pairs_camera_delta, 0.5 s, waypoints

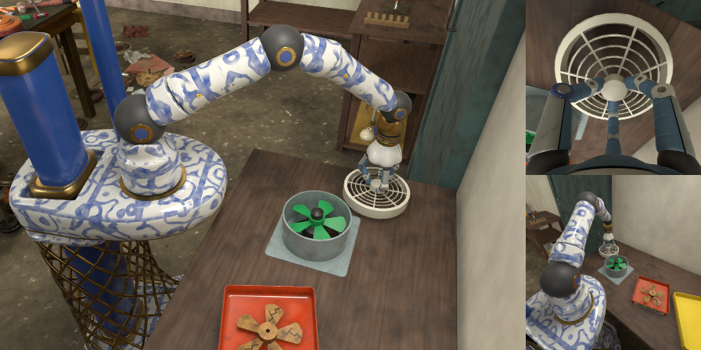R 318 23 1207, 0 75 66, 87 33 -37, 32, tips 0 -23 146, 21 13 146, -20 12 146. Base. Camera 879, 0 -75 -66

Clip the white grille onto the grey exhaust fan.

position x=-9 y=-67 z=-70 rotation rx=-0.4 ry=-1.1 rz=-1.1 grip=-15 thumb thumb_x=+0 thumb_y=+29 thumb_z=-16 index index_x=-35 index_y=-23 index_z=-27 middle middle_x=+34 middle_y=-19 middle_z=-25 | base forward=+0 left=+0 turn_left=+0.0
